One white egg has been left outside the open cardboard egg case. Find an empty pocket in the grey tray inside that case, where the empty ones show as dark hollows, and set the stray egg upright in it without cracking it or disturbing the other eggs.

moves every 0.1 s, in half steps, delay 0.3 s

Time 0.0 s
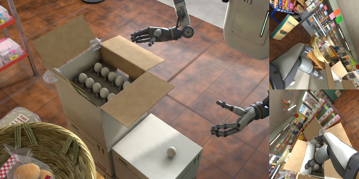C546 R497717538426502433434512574096t515488623i521606624m504606625r487607622l472604602e533658577 L565726430404501529529486595096t515512623i521394624m504394625r487393622l472396602e672696467

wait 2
Ri501500500r500489501l500498501
Ri502500500m501500500r500458494l502476507
Rm502500500r502436467l506446496
Rm502500500r503448447l507438468
Ri501500500r502476454l504461454
Rr501496475l502487462
Rr500500493l500501483
Rt500501500i500499500m500499500r500500497l501500495
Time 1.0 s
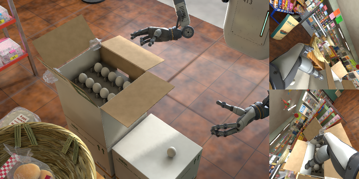C546 R497717538426502433434512574096t515488623i523606624m506606625r489543592l477551599e533658577 L565726430404501529529486595096t515512623i521394624m504394625r487393622l472396602e672696467

R510504494503498497500t500511501i500492501m500489500l501500498 L509494492498500501500
R527508482506492492500i500492501 L523482481494502502500
R546514471510488487500t500507501i500493501m500495500r500500499l500500499 L537472469493502504500
R561520464514484486500i500499500m501500500 L546468461491502505500
R570524456517480483500t500506501i500496500m500497500r500500499l500500499 L544468463490502503500
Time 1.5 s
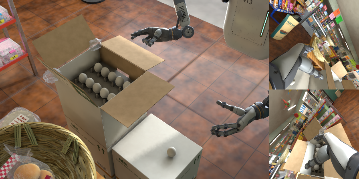C546 R497717537426502433434512574096t515489623i524604625m506606625r490540567l479539561e534659577 L566726430404501529529486595096t515512623i521394624m504394625r487393622l472396602e672695467

R576526451519478479500t500501500i500498500m500497500 L537472469493500504500
R578530450519476479500i500499500m500498500e506516498 L524482479495500504500
R571532451519474482500e503520495 L509492492
R561538451519474482500e507520496
R554546452517474480500
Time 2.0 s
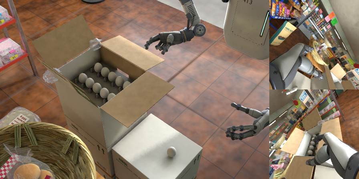C546 R515723526439524424425514564079t515501625i523594626m506595625r490540566l479539559e538661578 L577718421405500531531495595096t515512623i521394624m504394625r487393622l472396602e681689461

R543554455517472480500
R532566457519472482500
R519576458518472484500
R507586455521474488500
R496590451523476491500
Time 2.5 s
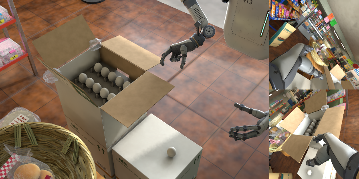C546 R532736513465546418414519547081t515499624i524595626m506595625r490540566l479539559e540667577 L578717420405500531531497595096t515512623i521394624m504394625r487393622l472396602e681689460

R486588446525480495500
R478582443524482501500
R473578437525482505500
R470574431526484509500
R469568426524484513500
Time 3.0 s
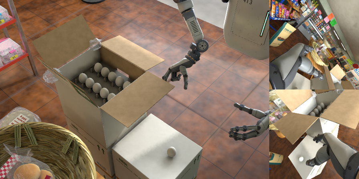C546 R534760499489564424407520530081t515499624i524595626m506595625r490540566l479539559e543679571 L578717420405500531531497595096t515512623i521394624m504394625r487393622l472396602e681689460

R475556427525484518500
R478544427528486521500
R484526432527486522500
R491512434527486522500
R499496440527488522500
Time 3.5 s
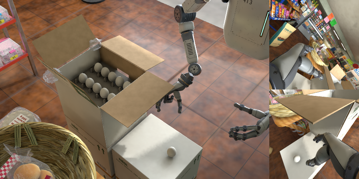C546 R528778482493577437402507519081t515499624i524595626m506595625r490540566l479539559e546696554 L578717420405500531531497595096t515512623i521394624m504394625r487393622l472396602e681689460

R506480445527488522500
R514468451528488521500
R525460458530490519500
R536456465530492517500
R542458472529494515500e518508469
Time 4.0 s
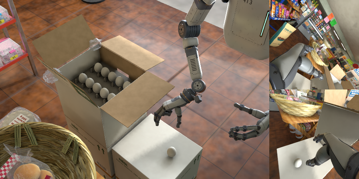C546 R526782463481589458402481503081t515499624i524595626m506595625r490540566l479539559e550704537 L578717420405500531531497595096t515512623i521394624m504394625r487393622l472396602e681689460

R541464481523496512500
R535470486519498507500
R523480491512500505500
R510492497
hold
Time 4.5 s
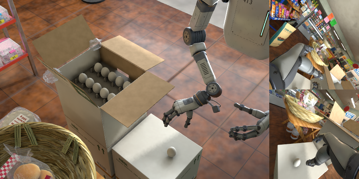C546 R534771456470593480406467490081t515499624i524595626m506595625r490540566l479539559e555706529 L578717420405500531531497595096t515512623i521394624m504394625r487393622l472396602e681689460

hold
hold
R500506500 L500504500
R500516500e498514501 L500516500e500514503
R500528500e498532501 L500530500e501532502
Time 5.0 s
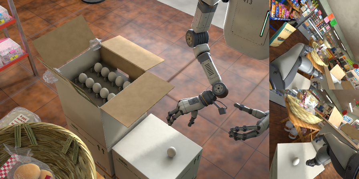C546 R537768455467593485407466488081t515499624i524595626m506595625r490540566l479539559e557707527 L578717420405500531531497595096t515512623i521394624m504394625r487393622l472396602e681689460

R500542500e498542501 L500542500e501542502
R500552500e500542497 L500550500e498544501
R500550500e502542496 L500550500e496544501
R500542500e500540500 L500544500e500540500
R500538500e500542500 L500540500e501540502
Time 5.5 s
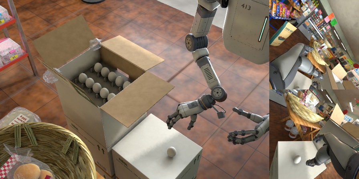C546 R537774455467593485407466488081t515499624i524595626m506595625r490540566l479539559e557713526 L578723420405500531531497595096t515512623i521394624m504394625r487393622l472396602e681695460

R500540500e500540500 L500540500e501540502
R500540500e500540500 L500540500e501540502
R500540500e500540500 L500540500e502540499
R500540500e500540500 L500540500e502540499
R500538500e500540500 L500540500e500538500
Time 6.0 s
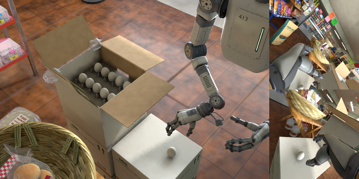C546 R537788455467593485407466488081t515499624i524595626m506595625r490540566l479539559e557724526 L578737420405500531531497595096t515512623i521394624m504394625r487393622l472396602e680706460

R500532500e500540503 L500532500e503536500
R500522500e497534505 L500520500e506530500
R500508500
hold
hold
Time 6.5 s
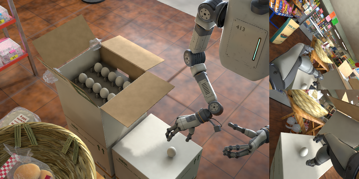C546 R538797455468593485407466488081t515499624i524595626m506595625r490540566l479539559e557735526 L578746420405500531531497595096t515512623i521394624m504394625r487393622l472396602e681717460

hold
hold
R494512492t500505500i500496500m500495500
R487526485
R482538481i500496500m500495500
R480546483t500504500i500496500m500495500
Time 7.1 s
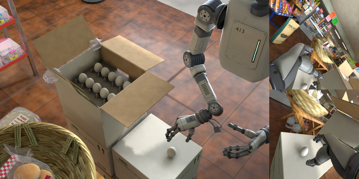C546 R537798455467593485407466488081t515499624i524595626m506595625r490540566l479539559e557737527 L578747420405500531531497595096t515512623i521394624m504394625r487393622l472396602e681719460

R478546487t500504500i500496500
R482542491t500502500i500499500m500499500
R488534495t500512500i500495500m500495499r500501499l500500499
R492526496t500503500i500498500m500498500r500501500l501500500
R496514498t500510500i500494500m500494500r500500498l500501499
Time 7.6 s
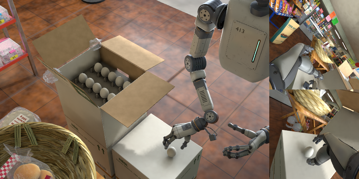C546 R533808451467593485407466488068t515505624i523589625m506587625r490540566l479539559e558737519 L578747420405500531531497595096t515512623i521394624m504394625r487393622l472396602e681719460

Rt500495500i500501500m500502501r500500501l500500501
R500500500
hold
Rt500504500i500496500m500495500
R502502499t500504500
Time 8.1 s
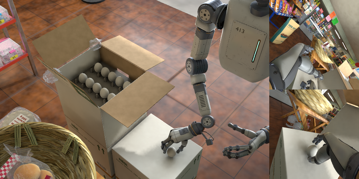C546 R531814450468593485407466488055t515514625i523584626m506583625r490540565l479539559e558737514 L578747420405500531531497595096t515512623i521394624m504394625r487393622l472396602e681719460

hold
Rt500504500i500495500m500494500
R500500500i500495500m500494500
Ri500495500m500494500
Rt500504500i500495500m500494500
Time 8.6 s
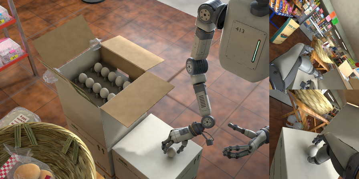C546 R531814450468593485407466488055t515512625i523582626m506581626r490540566l478539560e559737514 L578747420405500531531497595096t515512623i521394624m504394625r487393622l472396602e681719460

Rt500504500i500495500m500494500
Rt500504500i500494500m500494500
Rt500500499i500494500m500499499
Ri500494500
Rt500504499i500499499m500496498
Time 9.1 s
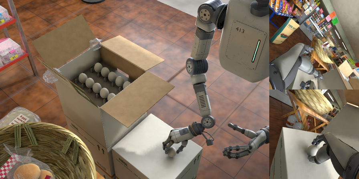C546 R531814449468593485407466488042t515516625i523575626m506573626r490540566l478539560e559737514 L578747420405500531531497595096t515512623i521394624m504394625r487393622l472396602e681719460

Rt500510499i500498499m500494499r500500498l501500498
Rt500509499i500500499m500496499r500500497
Rt500508500i500499500l501500497
Rm500496499r500500497
R500492500i500498500r500500497l500500498e496492501 L500492500e500492500
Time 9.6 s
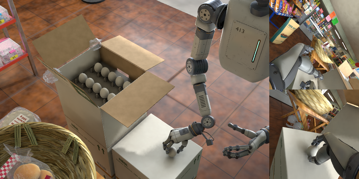C546 R531814450468593485407466488040t515515624i524571625m506571625r490540566l479539559e559737514 L578747420405500531531497595096t515512623i521394624m504394625r487393622l472396602e681719460

R500476500m500495499l500501498e496476501 L500478500e500476500
R500462500t501507499r500501498e498462501 L500462500e502462499
R500450500r500501498l500501498e498458507 L500452500e504454499
R500448500t501508499i499497500e496460508 L500450500e504454499
R500454500t500509499m500495499r500501498l500501498e498460504 L500454500e501458502
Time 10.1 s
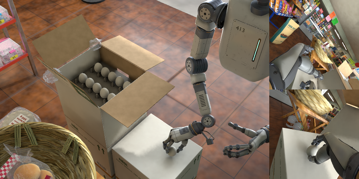C546 R531813450468593485407466488040t515516625i524571625m506571626r490540561l479539556e558735514 L578745420405500531531497595096t515512623i521394624m504394625r487393622l472396602e681716460

R501460502e501460502 L502458499e501460502
R500462500i500497499e502460499 L502462499e500460500
R500462500m500494498r499501499e500460500 L500462500e500460500
R500462500e500460500 L500462500e498462501
R500464500e500460497 L500464500e498462501
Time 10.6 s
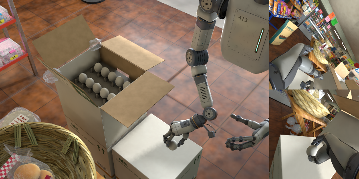C546 R531800450468593485407466488040t516516625i524571626m507571626r490542559l478541553e558724515 L578733420405500531531497595096t515512623i521394624m504394625r487393622l472396602e682705460

R500474500e502460490 L500476500e496466501
Re502474490 Le496480501
L500498500
hold
hold
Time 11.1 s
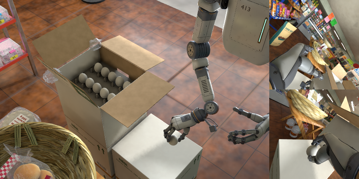C546 R531789450468593485407466488039t516516625i524571625m507571625r490542558l478541553e558713514 L578722420405500531531497595096t515512623i521394624m504394625r487393622l472396602e682694460

hold
R496480495
R489460491497502503500
R486442486495504504500
R483430483495504504500
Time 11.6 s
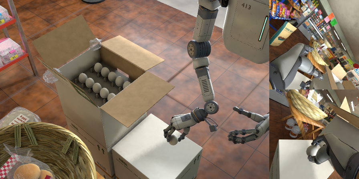C546 R531789449468593485407466488039t516516625i524571625m507571625r489542558l478541553e558712514 L578722420405500531531497595096t515512623i521394624m504394625r487393622l472396602e681694460

R482414479494504505500
R479402478494506508500e481496511
R478394480494508508500e479496502
R475392482492510506500e480496498
R469394492494512505500e482496497
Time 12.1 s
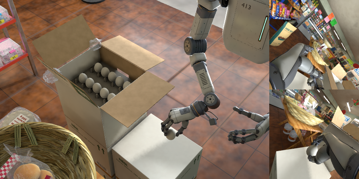C546 R527770445464591482408462493039t516516625i524571625m507571625r489542558l478541553e555712519 L578722420405500531531497595096t515512623i521394624m504394625r487393622l472396602e681694460

R466396500494512505500e480496498
R461398510493512504500e480496501
R454404520494514502500e494498505
R446416538496516501500e508502512
R437432553497518500500e520504517
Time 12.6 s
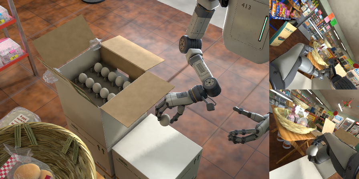C546 R518741443458588481410458505039t516516625i524571625m507571625r489542558l478541553e549711519 L578722420405500531531497595096t515512623i521394624m504394625r487393622l472396602e681694460

R429452565502520499500e514502522
R424470572504520499500e494496526
R423484576506520500500
R424494577506520500500e487494532
R425502579504520499500e498496528
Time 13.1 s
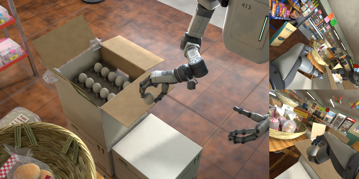C546 R503724454456589485411459519039t516516625i524571625m507571625r489542558l478541553e550711523 L578722420405500531531497595096t515512623i521394624m504394625r487393622l472396602e681694460

R427508578504518499500e493494532
R427514580506516500500
R428518582506516500500
R431522579503516500500
R434526580503516500500
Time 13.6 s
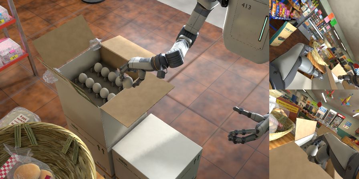C546 R480723478456590499415459533039t516516625i524571625m507571625r489542558l478541553e547709531 L578722420405500531531497595096t515512623i521394624m504394625r487393622l472396602e681694460

R435530584503514500500
R438532584502514499500
R439534583502514499500
R439536583500512497500
R442540580500512497500
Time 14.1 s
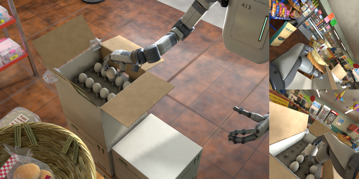C546 R462731501457590507420458544039t516516625i524571625m507571625r489542558l478541553e543705541 L578722420405500531531497595096t515512623i521394624m504394625r487393622l472396602e681694460

R447542576499512496500
R455544562499510496500e490500488
R466544547496510495500e492504478
R479540531496508495500e494508474
R487532516498506494500e498510473
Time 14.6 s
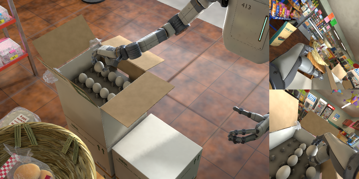C546 R446742522461591512424461553039t516516625i524571625m507571625r489542558l478541553e538702545 L578722420405500531531497595096t515512623i521394624m504394625r487393622l472396602e681694460

R497520505e500508482
R500506500
L500500500
hold
hold
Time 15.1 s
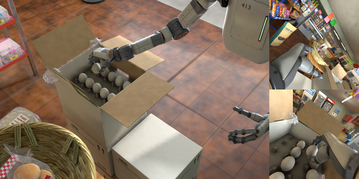C546 R442751528466593512426466558039t516516625i524571625m507571625r489542558l478541553e537703539 L578722420405500531531497595096t515512623i521394624m504394625r487393622l472396602e681694460

R500504500
R500508500
R500512500500500497500
R500512500
R500510500
R500510500
R500512500500500497500
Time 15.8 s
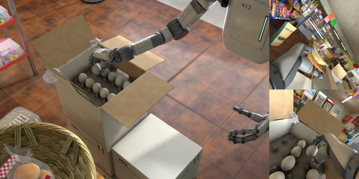C546 R442752528467593512426466557039t516516625i524571625m507571625r489542558l478541553e537703539 L578722420405500531531497595096t515512623i521394624m504394625r487393622l472396602e681694460

R500512500
R500510500
R500510500
R500510500
R500512500
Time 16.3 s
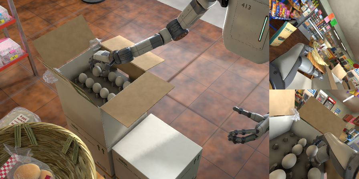C546 R442756528468594512425467557039t516516625i524571625m507571625r489542558l478541553e536703538 L578722420405500531531497595096t515512623i521394624m504394625r487393622l472396602e681694460

R499512498
R500512500
R500510500
R500510500
R500512500
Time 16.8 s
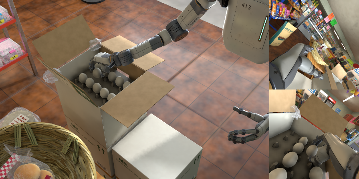C546 R442759528468594512425467557039t516516625i524571625m507571625r489542558l478541553e536704536 L578722420405500531531497595096t515512623i521394624m504394625r487393622l472396602e681694460

R500512500
R500510500
R500510500
R500510500
R500510500
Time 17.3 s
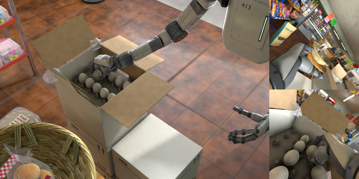C546 R442762528468594512425467557039t516516625i524571625m507571625r489542558l478541553e535704535 L578722420405500531531497595096t515512623i521394624m504394625r487393622l472396602e681694460

R500508500
hold
R500504500
hold
R500504500
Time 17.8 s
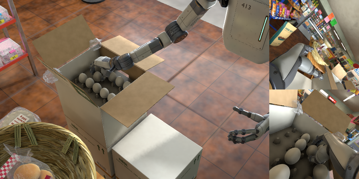C546 R442765528468594512425467557039t516516625i524571625m507571625r489542558l478541553e535704534 L578722420405500531531497595096t515512623i521394624m504394625r487393622l472396602e681694460

R500504500
R500504500t501509499i499498500l500500499
R500504500
R500504500
R500500500
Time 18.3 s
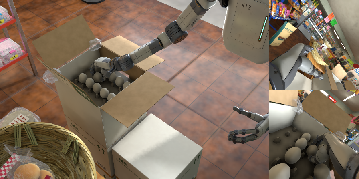C546 R442766528468594512425467557039t516516625i524571625m507571625r489542558l478541553e535704533 L578722420405500531531497595096t515512623i521394624m504394625r487393622l472396602e681694460

hold
hold
hold
hold
hold
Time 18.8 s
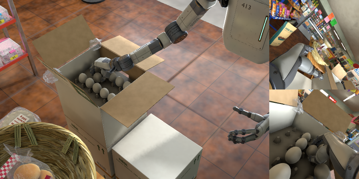C546 R442766528468594512425467557039t516516625i523571626m507571625r489543558l478541552e535704533 L578722420405500531531497595096t515512623i521394624m504394625r487393622l472396602e681694460

Rt500507499m500495498
Rt500503500i500499500m500498500
Rt500499500i500501500m500501500
Rt500497500i500503500m500503500
Rt500495500i500505500m500505500
Rt500488500i500514500m500516500r500500502l501499502
Rt499493500i500512500m500513500l501497503
Rt499497500m500508500r501497504l501499505
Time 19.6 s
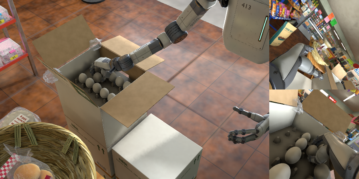C546 R442766528468594512425467557043t516515625i523572626m507572626r489543558l478541552e535704533 L578722420405500531531497595096t515512623i521394624m504394625r487393622l472396602e681694460

R500498500t499502500r500499503l500499504
R504490499l500500503
R509478498r500500502
R510464497r500500502l501500502
R512450495t500494500i500506500m500506500r500500502
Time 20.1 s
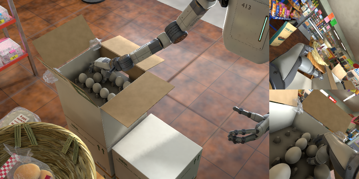C546 R442766528468594512425467557064t515507625i523586626m507586626r490541561l479539556e535704533 L578722420405500531531497595096t515512623i521394624m504394625r487393622l472396602e681694460

R513436494t500491500i500509500m500510500r500500502
R513424494l500500501e516502515
R513416497e518506506
R517412499r500499501e517508499
R520418502502500499500e515510493
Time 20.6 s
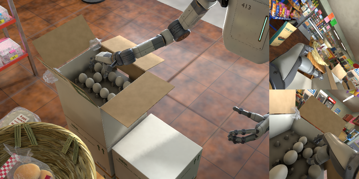C546 R445754527468594512425467557072t515503625i524591626m507590626r490541564l479539559e539704538 L578722420405500531531497595096t515512623i521394624m504394625r487393622l472396602e681694460

R520430502e510506497
R520446502e507502502
R520456502e509502498
R513476500e508504494
hold
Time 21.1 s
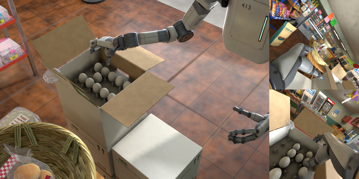C546 R449732527469594513425467557081t515499625i523594626m507595626r490540566l479539560e543706539 L578722420405500531531497595096t515512623i521394624m504394625r487393622l472396602e681694460

R498500501
R498500501
hold
hold
hold
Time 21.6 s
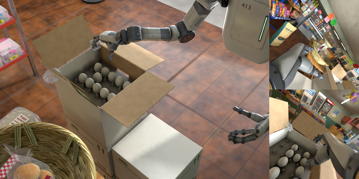C546 R452726527469594513425467557081t515499625i523595626m507595626r490540566l479539560e544707538 L578722420405500531531497595096t515512623i521394624m504394625r487393622l472396602e681694460

hold
hold
hold
hold
hold
